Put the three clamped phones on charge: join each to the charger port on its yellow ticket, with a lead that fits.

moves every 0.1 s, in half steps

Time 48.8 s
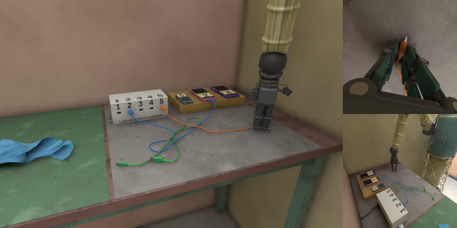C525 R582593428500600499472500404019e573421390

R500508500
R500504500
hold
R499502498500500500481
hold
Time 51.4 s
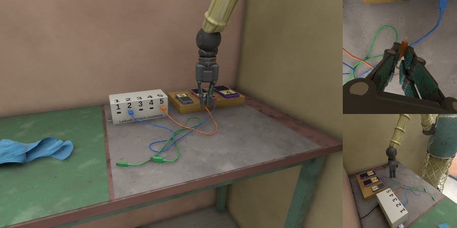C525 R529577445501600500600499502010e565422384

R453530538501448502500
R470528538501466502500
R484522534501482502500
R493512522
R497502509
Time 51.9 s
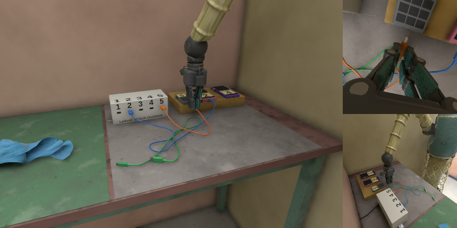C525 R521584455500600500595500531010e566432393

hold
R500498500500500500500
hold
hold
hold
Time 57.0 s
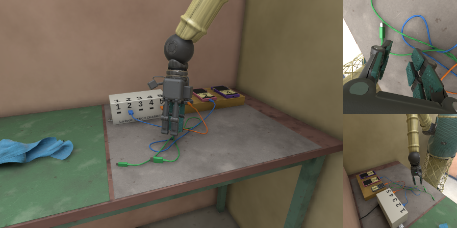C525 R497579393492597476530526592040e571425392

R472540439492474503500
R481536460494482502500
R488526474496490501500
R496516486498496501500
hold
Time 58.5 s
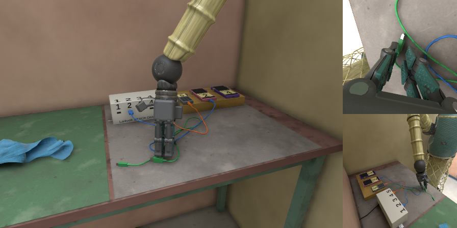C525 R492590382495595470515531594017e564436395

R500512500
R500514500
R498508494
R498506487
R497508485
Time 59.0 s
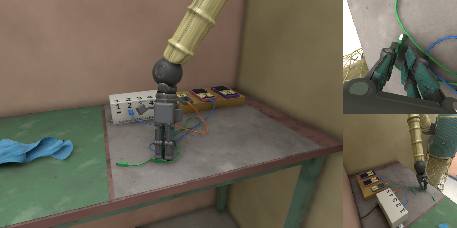C525 R492591381495595470514531594017e564437395

R497512485
R498514487
R499516491
R499514496506500498500
R501508497512500497500
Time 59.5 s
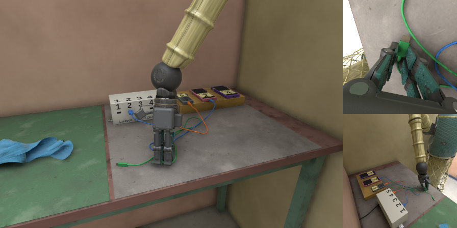C525 R491593378495596471514530594018e561437393

R499508496519500497500
R498510494526500495500
R500510493527500494500
R500510493527500494500
R500510493521500496500
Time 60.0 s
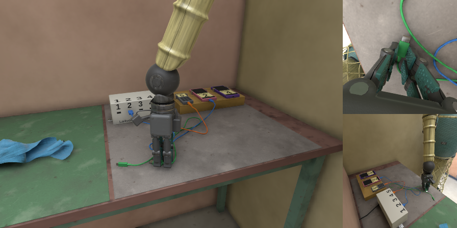C525 R491594377499600494515507599018e545429369

R501510494513500498491
R501508497506500498493
R501506497501500497492
hold
hold
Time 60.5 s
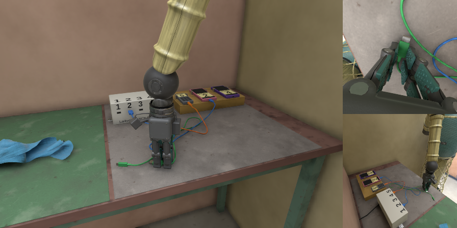C525 R491594377500600500516500599017e540427361

hold
R502494499499502498500
R501478502499504498500
R498452516500512500500
R496432534500522500500
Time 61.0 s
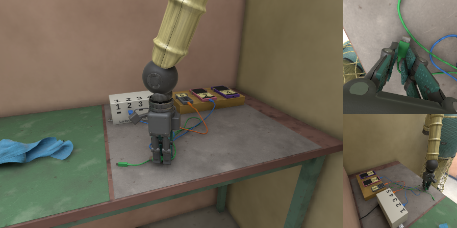C525 R491589378500600500520500598017e543424360

R492428560502534499500
R489438586502544499500
R486456600500550500500
R485474605502552499500
R486488607502554499500
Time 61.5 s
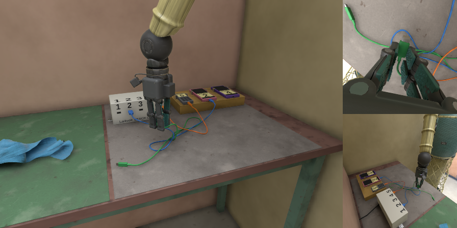C525 R488575402501600500558499581017e548420364

R486498607502556499500
R484506608502556499500
R485516605503554501500
R484526594503548501500
R485532579502538499500
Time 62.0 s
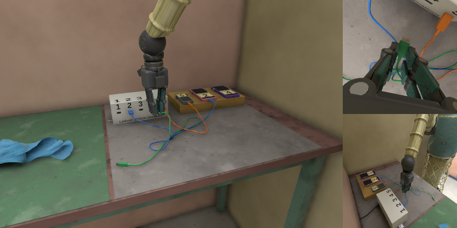C525 R484577430502600500591498542017e544433372

R484530560502522499500
R487524542503510501500
R492514524
R497504509
R499498503
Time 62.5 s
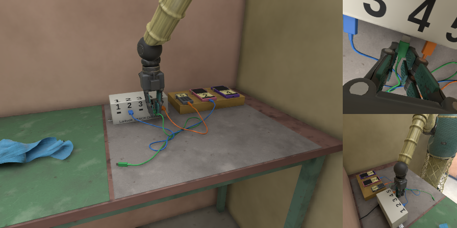C525 R481583441503600501595497531017e541443377

hold
hold
hold
R498500501502500496500
R496498505504500488500
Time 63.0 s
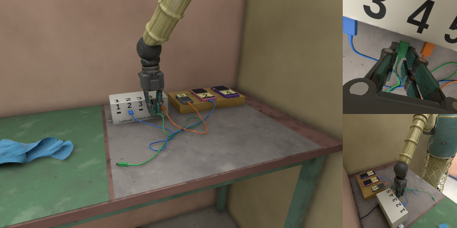C525 R481582442505600502595495531017e541444376

R494500506504500488500
R494504506503500493500
R498502508
R498498511
R496498512
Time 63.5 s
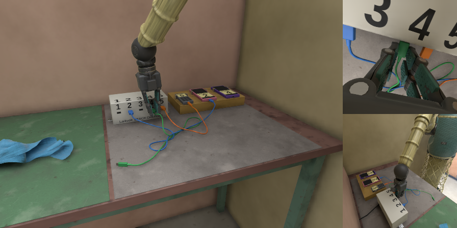C525 R480583443510599502594490531017e537448374

R495498518
R493498522
R491498527
R499504503500500500500
R499502503504500502500
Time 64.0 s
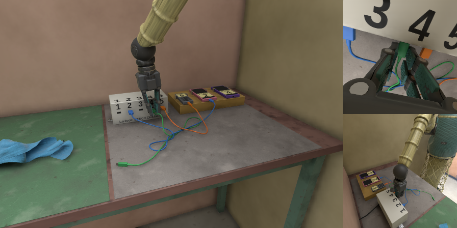C525 R480583443511599500594489531017e537449375

hold
hold
hold
R499498506
hold
R499496503504500502500
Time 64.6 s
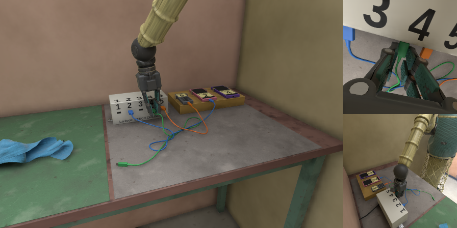C525 R480583443511599501595490531017e537448375

R500496500
hold
hold
hold
hold
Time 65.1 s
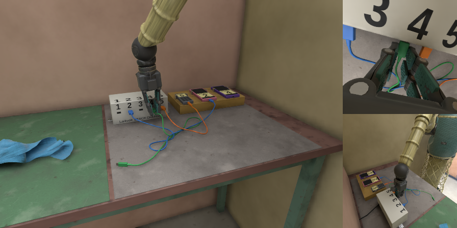C525 R480583443510599503595490531017e537447374

R501502497499500503500
R504500495498500511500
R505498492493500519500
R505496497494500513500
hold
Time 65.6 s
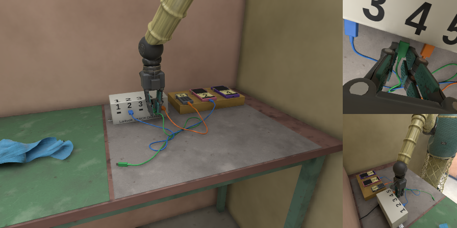C525 R481582442500600500595500531017e543443378

R497500502
R493502504500500500500
R498502508
R499500510
R498500511
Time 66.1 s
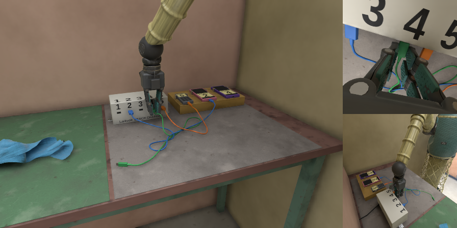C525 R480583443500600500595500531017e543444379

R496500512
R495500515
R495500518
R494502520
R496500519
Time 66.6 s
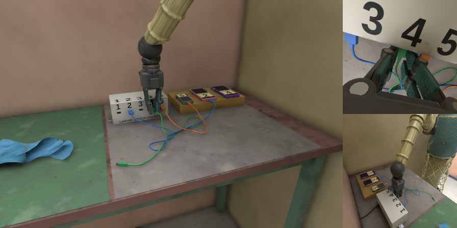C525 R480582445500600499595500531017e543446381

R494502523
R491502527
R498504504501500502500
R499502503
hold
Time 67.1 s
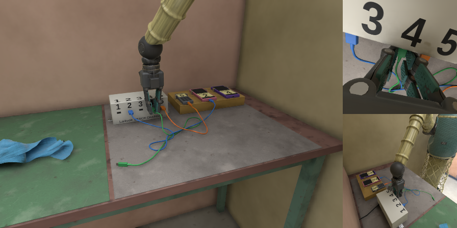C525 R480582445500600499595500531017e543445381

hold
R499502506
hold
R501502504503500501500
R501502502
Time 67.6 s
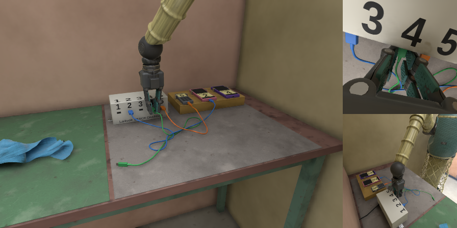C525 R480583445500600500595500531017e543445380

hold
R500500500
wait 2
R500500500500500500510
R500500500500500500509
hold
